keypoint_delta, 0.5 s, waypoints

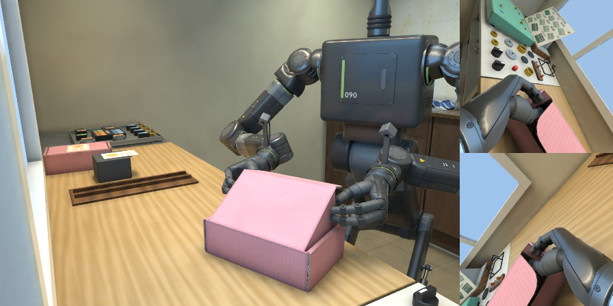R 21 277 769, 2 18 -98, -98 21 2, 12, tips 15 32 125, 24 58 126, 6 60 125, -10 41 62, -22 40 56. L 188 277 638, -96 18 -21, -25 -20 95, 12, tips 12 -32 125, 24 -57 125, 8 -60 126, -10 -41 60, -22 -40 54. Base. Camera 1223, -1 24 97, 100 3 0

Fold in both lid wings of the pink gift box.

R497480497521516504494526505t500493500i500511500m500509500r500500503l500500502 L497479497500519522507529495t502507500i499488500m499492500r500500503l500500503 B500500500
